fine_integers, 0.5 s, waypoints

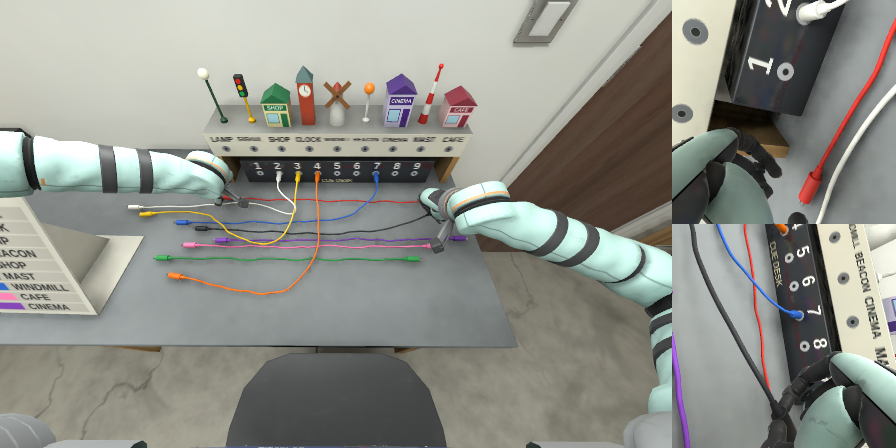R 489 -231 65, 19 -36 -91, 90 44 1, 2, tips 15 28 90, 17 47 91, 6 38 53. L 575 310 34, 1 42 -91, -100 2 0, 23, tips 14 -15 90, 14 -64 91, 6 -37 62. Base. Head 0 46. Camera 168 -1 502, 55 0 -83, 0 -100 0
48893,-23115,6521,14682,23443,-3018,207,1456,2783,8964,1673,4736,9123,560,3763,5282,57455,30958,3436,-19546,20026,4348,2264,1376,-1499,9018,1365,-6378,9092,558,-3668,6194,0,0,0,25,7976

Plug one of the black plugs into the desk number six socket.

52612,-16374,11038,10349,25588,-1984,0,1574,3377,8763,1649,4137,8809,562,3768,5315,57140,31056,3423,-19552,20042,4353,2328,1349,-1502,8971,1366,-6364,9087,559,-3669,6205,2,-11,-4,55,7964
